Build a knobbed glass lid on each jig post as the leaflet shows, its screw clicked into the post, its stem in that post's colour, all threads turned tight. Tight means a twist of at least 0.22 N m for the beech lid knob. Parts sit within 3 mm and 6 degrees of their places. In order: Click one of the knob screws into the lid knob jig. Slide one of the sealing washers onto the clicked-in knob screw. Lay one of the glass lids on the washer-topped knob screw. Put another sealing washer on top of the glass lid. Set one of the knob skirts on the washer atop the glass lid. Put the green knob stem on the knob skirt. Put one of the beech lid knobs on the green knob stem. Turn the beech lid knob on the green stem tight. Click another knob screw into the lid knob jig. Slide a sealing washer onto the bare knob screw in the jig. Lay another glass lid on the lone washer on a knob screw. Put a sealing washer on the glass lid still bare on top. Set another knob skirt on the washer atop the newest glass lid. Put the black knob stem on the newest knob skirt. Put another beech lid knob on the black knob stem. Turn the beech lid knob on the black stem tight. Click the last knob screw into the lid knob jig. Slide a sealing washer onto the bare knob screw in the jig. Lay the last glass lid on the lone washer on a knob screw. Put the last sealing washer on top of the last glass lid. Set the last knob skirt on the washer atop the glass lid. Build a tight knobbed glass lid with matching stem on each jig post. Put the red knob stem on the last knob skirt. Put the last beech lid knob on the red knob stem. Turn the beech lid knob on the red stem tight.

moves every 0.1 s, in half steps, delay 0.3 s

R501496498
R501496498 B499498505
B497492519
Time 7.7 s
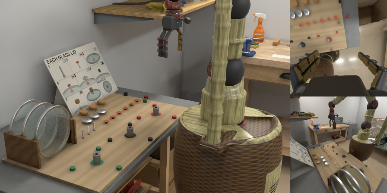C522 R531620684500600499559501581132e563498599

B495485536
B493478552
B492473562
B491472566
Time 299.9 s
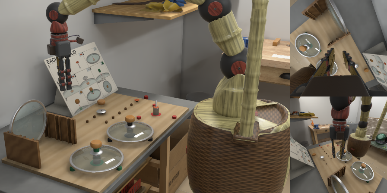C522 R418631606502600500444501583030e516519595

R420496447499460504500
R434502454499466502500
R449510464499474502500
R471516481499484504500
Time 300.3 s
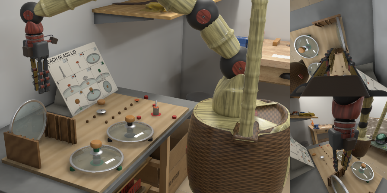C522 R399629594502600500421501561030e502530590

R489516494
R499506502499498502500
R504500501
hold
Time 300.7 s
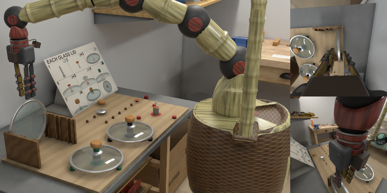C522 R389632587501600500412501547030e493541586

hold
hold
hold
R505496504
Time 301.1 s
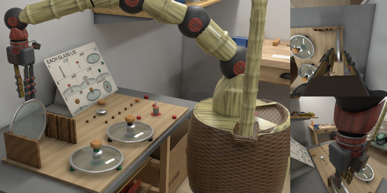C522 R389633587501600500411501546030e492542586

R507494505
R507494505
hold
hold
R504512501
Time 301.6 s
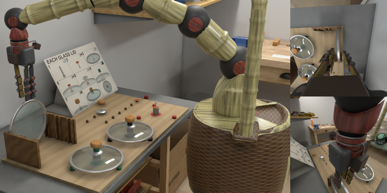C522 R389633587501600500411501546030e492542586

R503526503
R505530504
R504520501
hold
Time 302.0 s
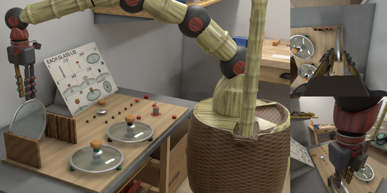C522 R389634587501600500411501546030e492542586

hold
R504494501
R504498501499500502470
R503498503
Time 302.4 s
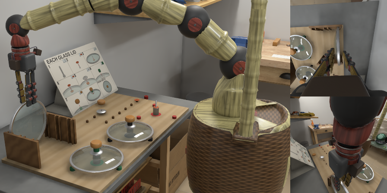C522 R389639588501600500411501546030e492544587

R503496503500500500500
hold
hold
hold
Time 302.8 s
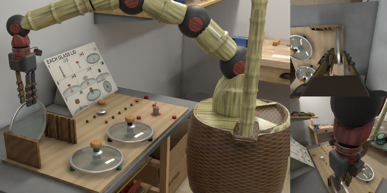C522 R389639588501600500411501546030e492543587

hold
hold
hold
hold
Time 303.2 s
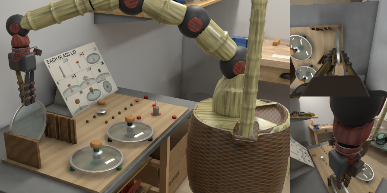C522 R389639588501600500411501546011e492544587

hold
hold
R504478501
R504454501
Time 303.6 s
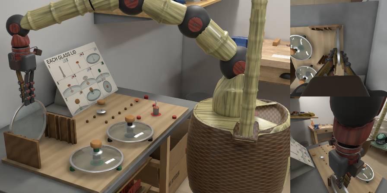C522 R389639588501600500411501546011e492544587

R504422501
R507402503
R514396507499506502500
R526400516497512501500
